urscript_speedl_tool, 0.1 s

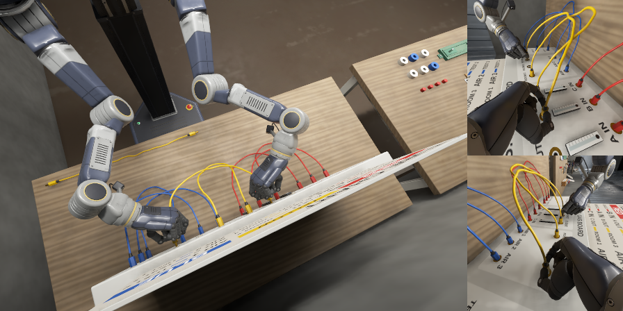R -102 649 -38, 31 65 -70, 92 0 40, 3, tips 17 34 106, 18 59 108, 7 45 62, -10 43 56, -22 42 50. L 162 648 76, 31 64 -70, 92 0 40, 3, tips 20 -34 106, 20 -58 108, 7 -46 62, -10 -44 56, -22 -42 50. Base. Camera 868, 8 95 30, 100 -9 0

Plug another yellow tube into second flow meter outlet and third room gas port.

speedl(in_tool([-0.006, -0.002, 0.005, 0.00, 0.00, 0.00]), a=5) # right
rq_move(255) # right
set_thumb([0.003, 0.029, -0.024]) # right
set_index([0.004, -0.021, -0.021]) # right
set_middle([0.000, 0.000, 0.000]) # right
set_ring([0.000, 0.000, 0.000]) # right
set_little([0.000, 0.000, 0.000]) # right
speedl(in_tool([-0.009, -0.002, 0.010, 0.00, 0.00, 0.00]), a=5) # left
rq_move(255) # left
set_thumb([0.001, -0.025, -0.020]) # left
set_index([0.007, 0.019, -0.020]) # left
set_middle([0.000, 0.000, 0.000]) # left
set_ring([0.000, 0.000, 0.000]) # left
set_little([0.000, 0.000, 0.000]) # left
set_base([0.000, 0.000, 0.00])
